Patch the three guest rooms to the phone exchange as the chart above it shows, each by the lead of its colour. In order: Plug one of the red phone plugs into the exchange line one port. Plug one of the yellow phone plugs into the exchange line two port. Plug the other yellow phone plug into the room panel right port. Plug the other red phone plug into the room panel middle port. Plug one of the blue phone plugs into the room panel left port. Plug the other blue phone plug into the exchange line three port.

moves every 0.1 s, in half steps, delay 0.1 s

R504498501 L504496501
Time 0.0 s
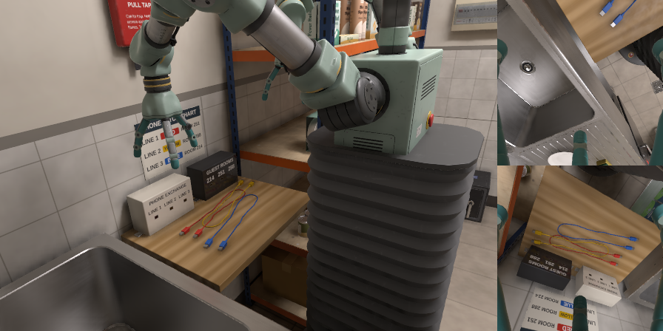C523 R529551502500600500439500421142t500418647i571541647m429541647e587456523 L446568434500600500561500579142t500582647i571459647m429459647e487481384

B499500497
B495499490
B491499479
L508496499 B486499469
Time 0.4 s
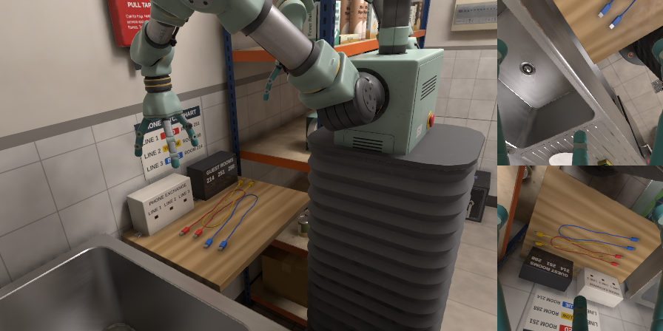C523 R533551504500600500435500424142t500418647i571541647m429541647e591456522 L447568440500600500565500576142t500582647i571459647m429459647e487480386

B482498459
B477498450
B474498442
B471498435
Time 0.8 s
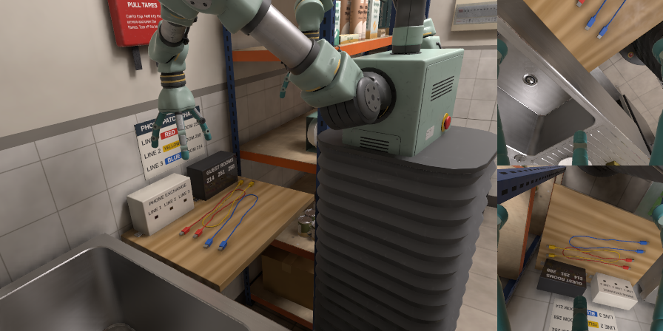C523 R551551506500600500424500435142t500418647i571541647m429541647e609456515 L456568456500600500576500565142t500582647i571459647m429459647e486480396

B469498429
B466498425
B465498422
B464498420
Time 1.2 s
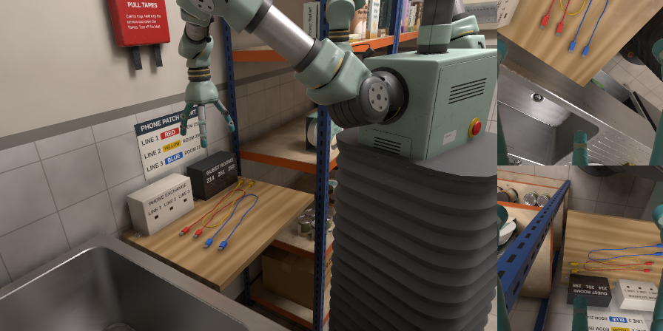C523 R572551505500600500413500451142t500418647i571541647m429541647e633456501 L469568475500600500587500549142t500582647i571459647m429459647e488481412

B464498419
B464498420
B466498422
B467498426
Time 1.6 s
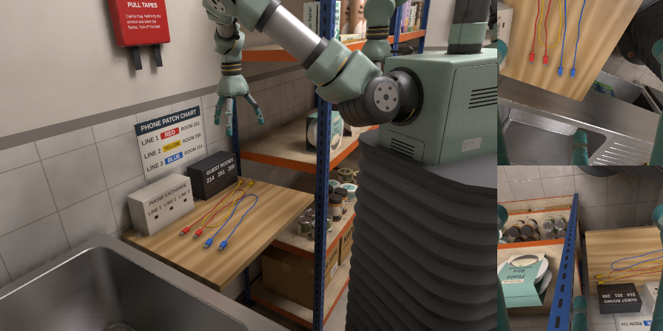C523 R598551498500600500404500473142t500418647i571541647m429541647e656456480 L491568493500600500596500527142t500582647i571459647m429459647e493481428

L500498500 B469498432
B472498438
B476498446
B480499454
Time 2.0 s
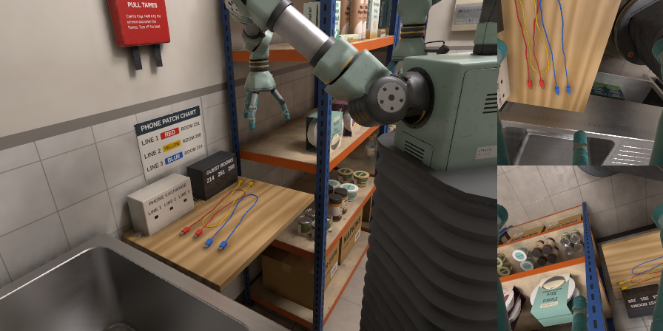C523 R617551488500600500400500493142t500418647i571541647m429541647e670456460 L512568505500600500600500506142t500582647i571459647m429459647e500481440

B484499463
B488499473
B493499484
hold
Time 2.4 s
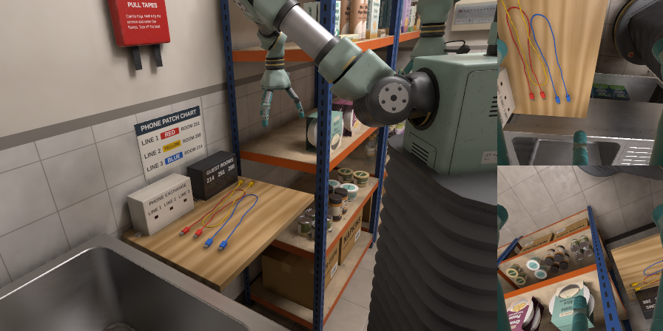C523 R623551483500600500400500500142t500418647i571541647m429541647e674456451 L519568508500600500600500500142t500582647i571459647m429459647e504481445

hold
B500500500
E510495
E534481
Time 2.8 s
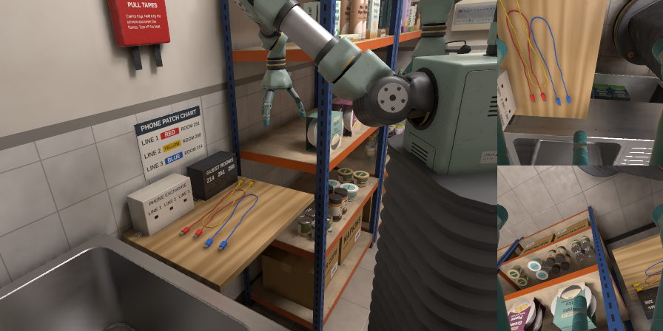C523 R623551484500600500400500501142t500418647i571541647m429541647e675456450 L519568509500600500600500499142t500582647i571459647m429459647e504481445

E568462
E600443
E622431
E628428
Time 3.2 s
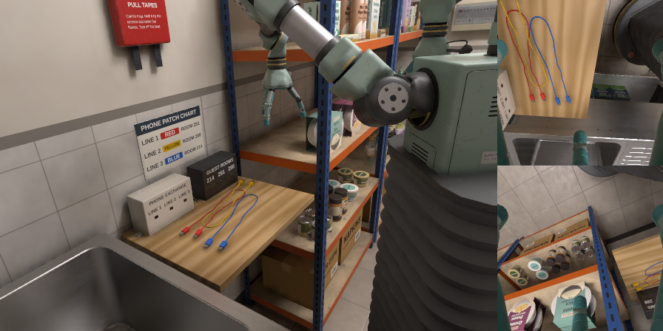C523 R624551483500600500400500501142t500418647i571541647m429541647e675456450 L519568508500600500600500499142t500582647i571459647m429459647e504481445

E617434
E590449
E554469
hold
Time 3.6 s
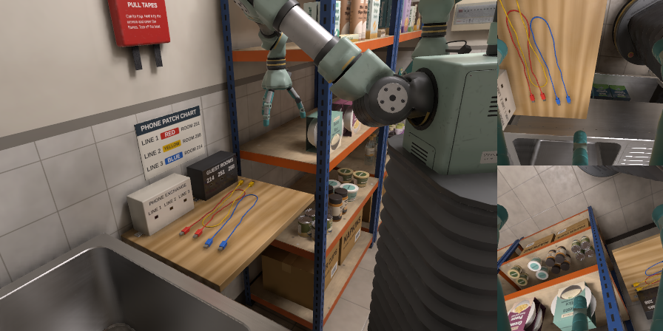C523 R623551484500600500400500501142t500418647i571541647m429541647e675456450 L519568508500600500600500499142t500582647i571459647m429459647e504481445

hold
hold
hold
hold
hold
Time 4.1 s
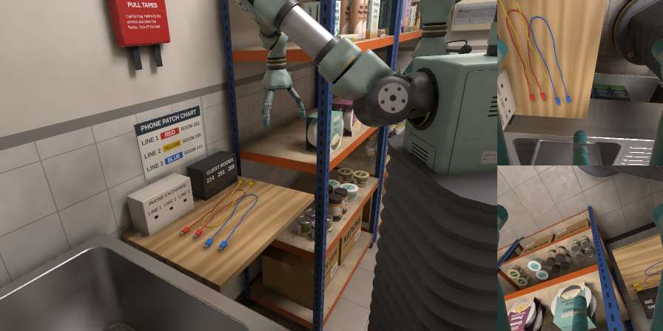C523 R624551484500600500400500501142t500418647i571541647m429541647e675456450 L519568508500600500600500499142t500582647i571459647m429459647e504481445

L486498498507498501500t500495500i495503500m505503500
L466498498513496500500t500488500i489506500m511506500
L438500500527494501500t500488500i490506500m510506500
L416504504538492500500t500490500i491505500m509505500
L399512516552488502500t500494500i490506500m509506500
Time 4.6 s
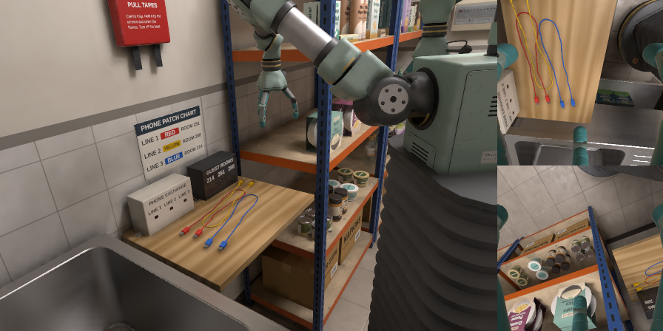C523 R624551484500600500400500501142t500418647i571541647m429541647e675456450 L511568509500599511600500502124t500570647i560465647m440465647e497485435

L397516530559484504500t500495500i490506500m510506500
L410508539556476507500t500495500i491505500m510505500
L427492542551468510500t500494500i490505500m510505500
L437474536542460509500t500493500i490506500m510506500
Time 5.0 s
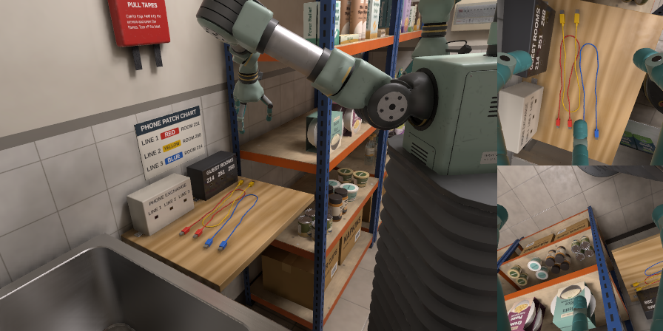C523 R623551483500600500400500501142t500418647i571541647m429541647e675456450 L490570517491587548598500518099t500562647i548472647m452472647e488495422

L439462526535454508500t500492500i490506500m510506500
L430452510528446507500t500491500i490506500m510506500
L421448495524440504500t500491500i490506500m510506500
L414446480523434502500t500491500i489506500m511506500
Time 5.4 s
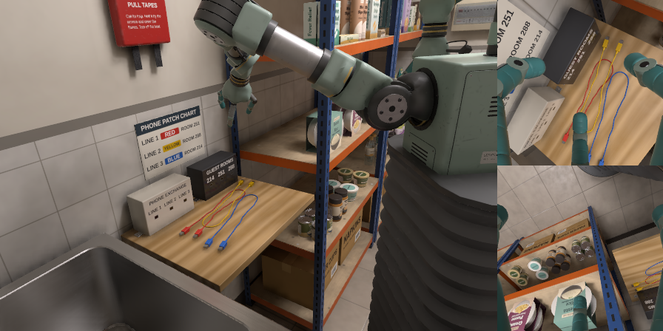C523 R624551484500600500400500501142t500418647i571541647m429541647e675456450 L478564521473577558590498544077t500553647i538478647m462478647e489493420

L411446470524430500500t500490500i489506500m511506500
L414448462523428498500t500488500i495503500m505503500
L418450456524426495500t500488500i495503500m505503500
L423456452524424495500t500487500
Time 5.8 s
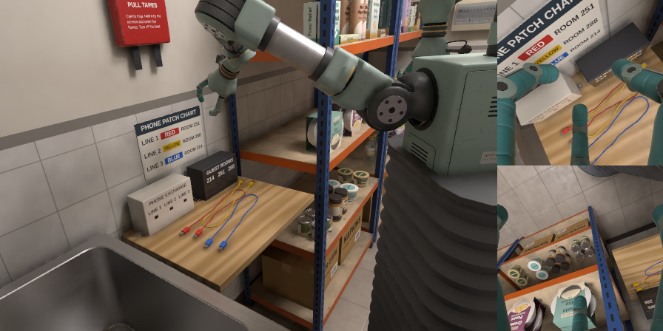C523 R623551483500600500400500501142t500418647i571541647m429541647e675456450 L460554515448569551561488578053t500540647i527484647m473484647e490491418

L429462451526424495500t500494498i489506497m511506497
L433472451528424494500t500497500i499501500m501501500
L440480451530424493500t500498500
L445492453530422493500i504498501
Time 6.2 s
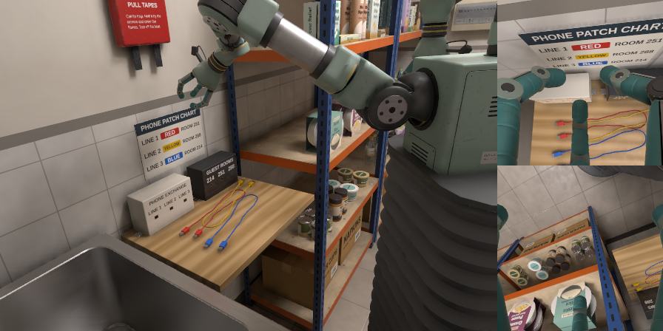C523 R624551484500600500400500501142t500418647i571541647m429541647e675456450 L444548504429564529509468594039t500531647i523487646m477487646e491489419

L451500456532422492500
L458510462532422494500m499499500
L465516461531424496500
L472518462530424499500
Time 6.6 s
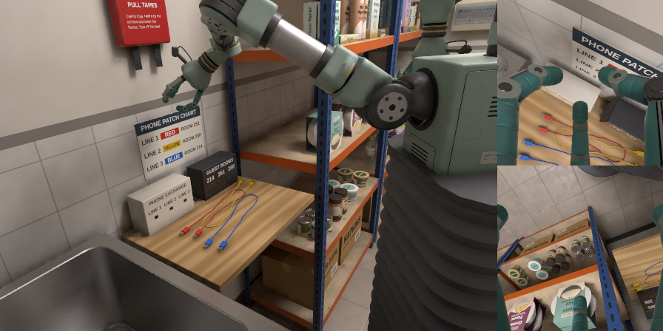C523 R623551484500600500400500501142t500418647i571541647m429541647e675456450 L436549497424564507467452581041t500529647i525486647m475486647e491491427

L476518463531422501500
L482516462533422505500
L491512462532422507500
L501508464531422510500
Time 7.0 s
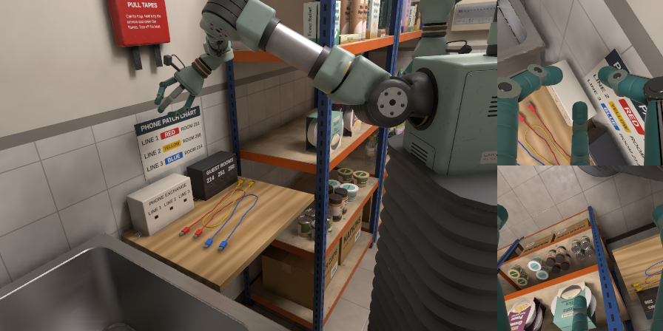C523 R624551484500600500400500501142t500418647i571541647m429541647e675456450 L431554488427564478433436537041t500529647i525486647m475485647e491493435

L511502466530420513500
L522498470528420513500
L529494473526420514500
L541492479525420517500
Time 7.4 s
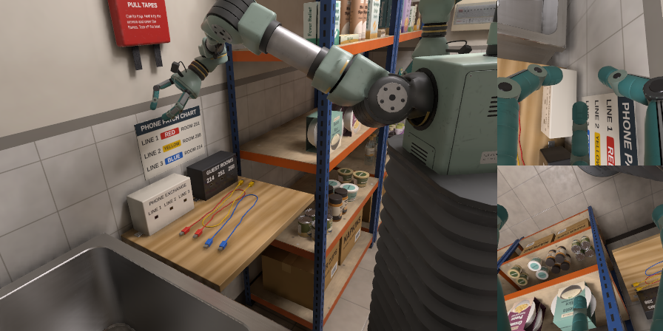C523 R624551484500600500400500501142t500418647i571541647m429541647e675456450 L434554483437565457431428493041t500529647i525486647m475485647e493495445

L548492484524422518500
L551492492522430514500e515512546
L548494495518440511500e511514539
L543494498515452509500e508512532
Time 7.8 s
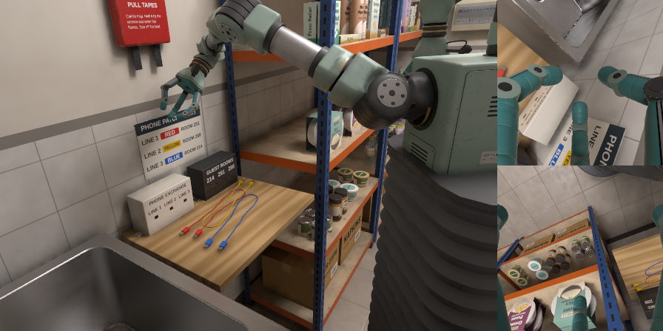C523 R624551484500600500400500501142t500418647i571541647m429541647e675456450 L443554481456567441452426452041t500529647i525486647m475485647e496496453

L532494498510464507500
L523494498506478504500
L514496498503486503500
L510498498
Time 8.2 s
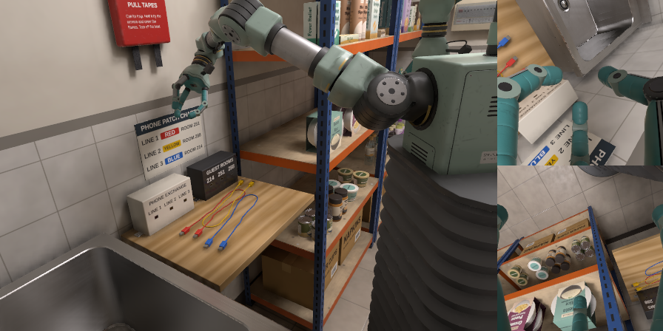C523 R624551484500600500400500501142t500418647i571541647m429541647e675456450 L448553481466569436467428439041t500529647i525486647m475485647e497496455

hold
hold
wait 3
L504494494
L506492493
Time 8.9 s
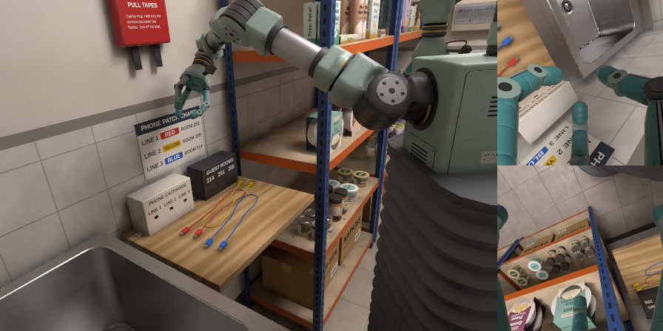C523 R624551484500600500400500501142t500418647i571541647m429541647e675456450 L449553481468570436469428438041t500529647i525486647m475485647e497496455

hold
hold
hold
hold
R501502497 L503500497
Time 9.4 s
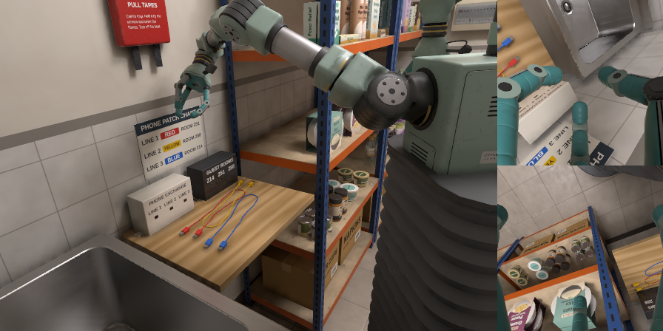C523 R624551484500600500400500501142t500418647i571541647m429541647e675456450 L449553480467570436469428438041t500529647i525486647m475485647e497496455

R503510497e496514506 L503508497e502518508
R503520497e498526505 L503520497e502528508
R504530498e497538503 L503530497e502540508
R502538499e497544503 L503536497e503546507
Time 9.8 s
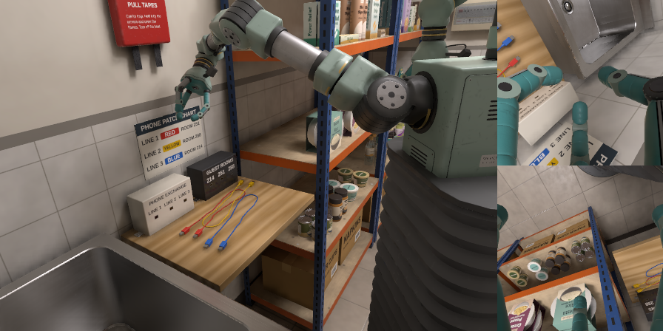C523 R624555484500600500400500501142t500418647i571541647m429541647e675460451 L449557480468570436469428438041t500529647i525486647m475485647e497500455

R504546498e495550504 L503544497e502552508
R503554497e494554507 L503552497e499558507
R503558497e493554510 L503556497e497560508
R501552497e494552507 L503550497e499556507
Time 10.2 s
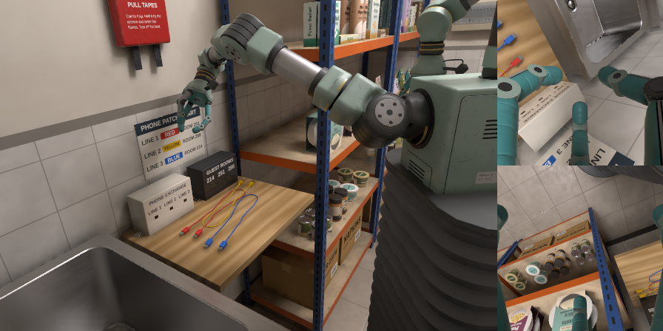C523 R624567484500600500400500501142t500418647i571541647m429541647e674469451 L449569480467569436469428438041t500529647i525486647m475485647e497509455

R501546497e496550506 L503546497e501552506
R503542497e497548503 L503542497e501550506
R503540497e497548503 L505540496e502550508
R503542497e497548503 L503540497e502552508
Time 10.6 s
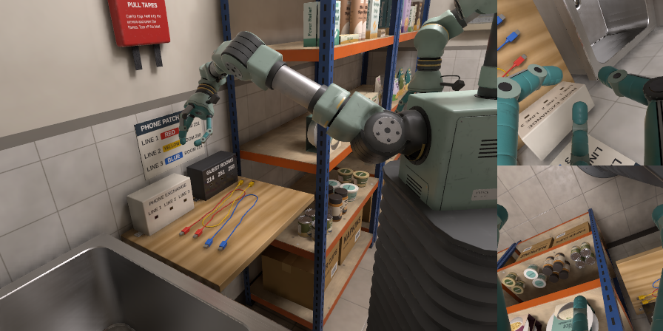C523 R624576484500600500400500501142t500418647i571541647m429541647e674478451 L449578480468569436469428438041t500529647i525486647m475485647e497518455

R503546497e496550506 L503544497e502552508
R504546498e496550506 L503544497e502552508
R502546499e496550506 L503544497e501552506
R502544499e497550503 L504542498e501552506
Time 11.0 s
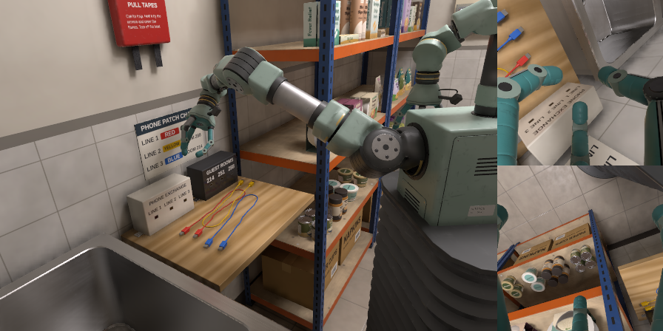C523 R624584484500600500400500501142t500418647i571541647m429541647e674487451 L449586480468569436469428438041t500529647i525486647m475485647e497527455

R503546497e497550503 L503544497e501554506
R503546497e497550503 L503546497e501554506
R503544497e498550505 L503544497e502552508
R501546497e496550506 L503544497e502552508
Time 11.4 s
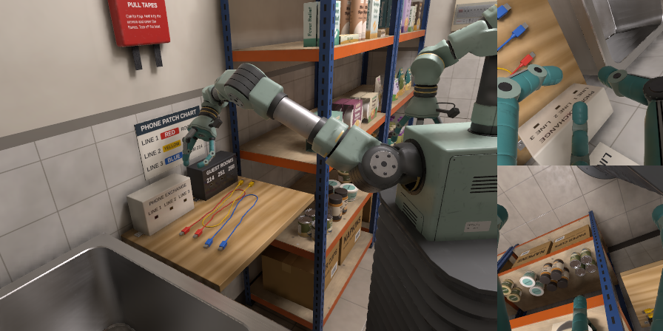C523 R624594483500600500400500501142t500418647i571541647m429541647e674496451 L449596480468570436469428438041t500529647i525486647m475485647e497537455

R501544497e497550503 L503542497e502552508
R504548498e495550504 L503546497e501554506
R504544498e497550503 L501542497e502552508
R503546497e496550506 L504544498e501552506
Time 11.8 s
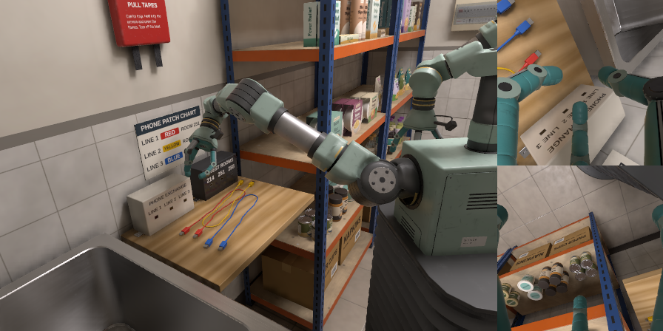C523 R624602484500600500400500501142t500418647i571541647m429541647e674506451 L449604480468570436469428438041t500529647i525486647m475485647e497546455

R501544497e498550505 L504544498e501552506
R501546497e496550506 L503546497e501552506
R502546499e497550503 L501544497e501552506
R502546499e497550503 L501544497e501552506
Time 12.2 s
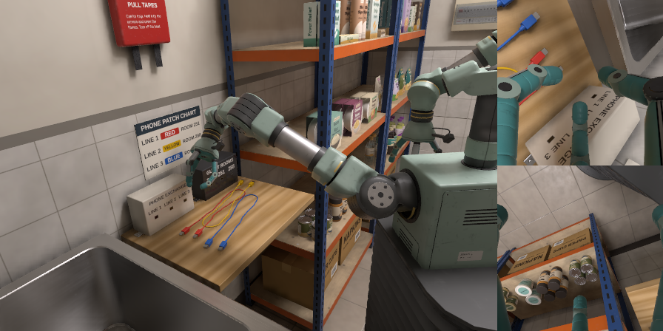C523 R624612484500600500400500501142t500418647i571541647m429541647e674515451 L449614480467570436469428438041t500529647i525486647m475485647e497555455

R504546498e497550503 L503544497e501552506
R503546497e497550503 L503544497e501552506
R503542497e499550503 L504540498e503550505
R501534497e500548500 L504532498e505548506
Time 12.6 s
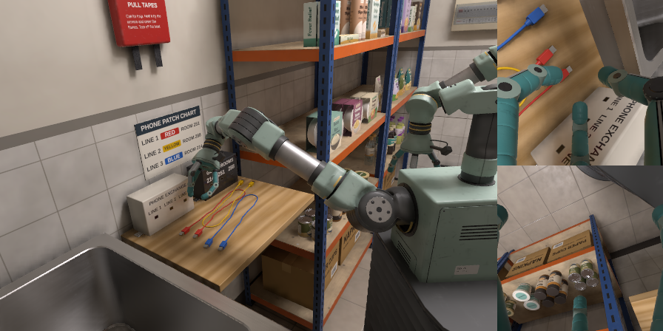C523 R624620483500600500400500501142t500418647i571541647m429541647e674524451 L449622480468569436469428438041t500529647i525486647m475485647e497564455

R502524499e500538500 L503524497e505538506
R501514497e499524503 L501514497e503524505
R503506497
hold
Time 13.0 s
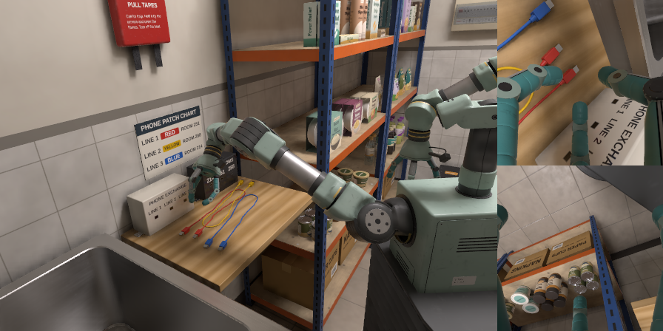C523 R624624483500600500400500501142t500418647i571541647m429541647e675529450 L449626480468570436469428438041t500529647i525486647m475485647e498569455

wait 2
L503498497
hold
L495504494
L483514488
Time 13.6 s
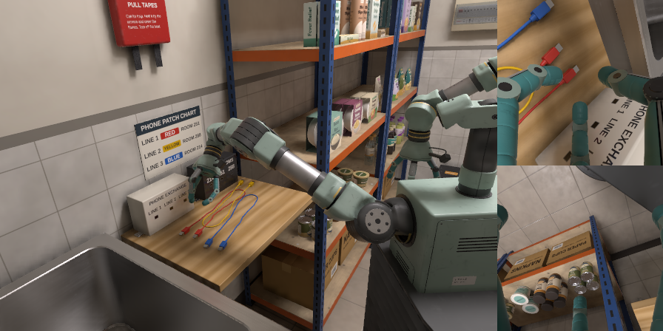C523 R624624483500600500400500501142t500418647i571541647m429541647e675529450 L448626480467570436469428438041t500529647i525486647m475485647e497569455

L471532485
L465548481
L466556483
L476558487
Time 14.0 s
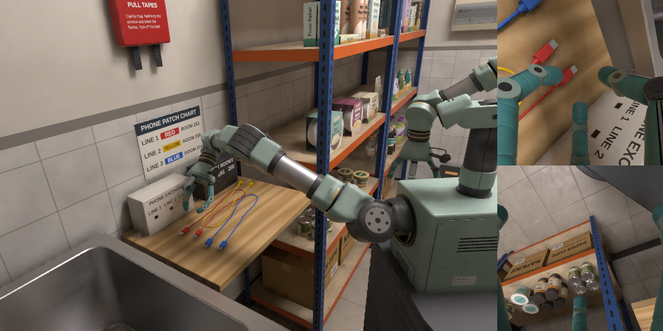C523 R624624483500600500400500501142t500418647i571541647m429541647e675529450 L442634477468569436469428438041t500529647i525486647m475485647e493575454

L487546491
L495532494500500500500
L500516496
hold
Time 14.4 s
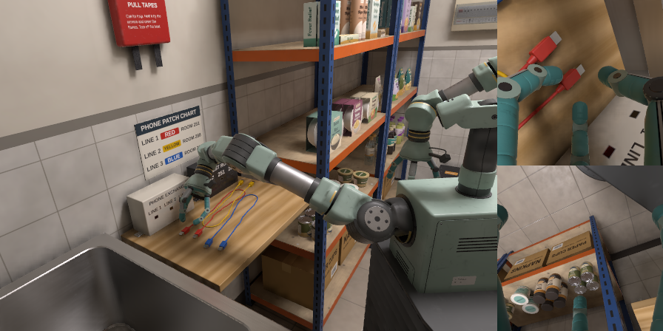C523 R624624483500600500400500501142t500418647i571541647m429541647e675529450 L440642476468569435469428438041t500529647i525486647m475485647e491580454

hold
hold
L498506490500502500500t500495500i495503500m505503500
L493514485502506499500
L492524484t500495500m505503500
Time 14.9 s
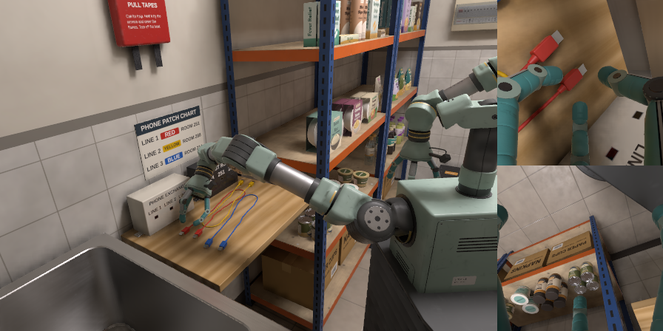C523 R624624483500600500400500501142t500418647i571541647m429541647e675529450 L440643476467569436468428438037t500527647i523487647m477487647e490580453

L496526486501504502500t500499499i498501499m502501499
L498526492501502502500t500492497i490506496m510506496
L503520497t500497500i498501500m502501500
R502498499 L501510497t500494498i492504497m508505497
